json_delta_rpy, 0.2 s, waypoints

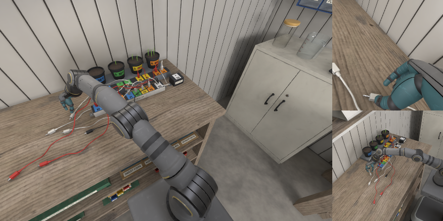R 644 281 47, -15 25 -96, 86 50 0, 14, tips 13 21 104, 13 57 105, 5 37 62. Base. Head -30 49. Camera 8 120 570, 57 -34 -75, -51 -86 0

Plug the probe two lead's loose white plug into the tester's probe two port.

{"arm": {"position": {"x": 0.2, "y": -0.3, "z": -2.5}, "rotation": {"roll": 0.0, "pitch": 0.0, "yaw": -0.1}, "thumb": {"thumb_x": 0.0, "thumb_y": 0.1, "thumb_z": 0.0}, "index": {"index_x": -0.3, "index_y": 0.2, "index_z": 0.3}, "middle": {"middle_x": -0.1, "middle_y": 0.0, "middle_z": 0.4}}, "base": {"forward": 0.0, "left": 0.6, "turn_left": 0.0}, "head": {"pan": 0.4, "tilt": 0.0}}
